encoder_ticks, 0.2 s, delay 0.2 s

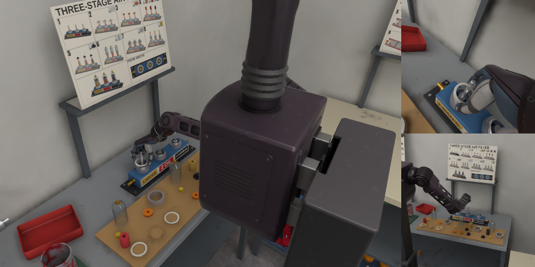R joints 25 27 -11 63 57 -54 -18, 555 -240 92, -5 31 -95, 98 19 1, 30, tips 12 9 105, 13 67 105, 5 36 59, -8 34 52, -18 34 47. Torso joints 851. Base. Camera -91 410 852, 42 -70 -58, -85 -53 2
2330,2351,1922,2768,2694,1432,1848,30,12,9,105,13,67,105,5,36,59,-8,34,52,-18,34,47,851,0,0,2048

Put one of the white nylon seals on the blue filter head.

2324,2349,1922,2765,2695,1438,1843,15,13,13,104,13,63,105,5,36,59,-8,34,52,-18,34,47,851,0,0,2048
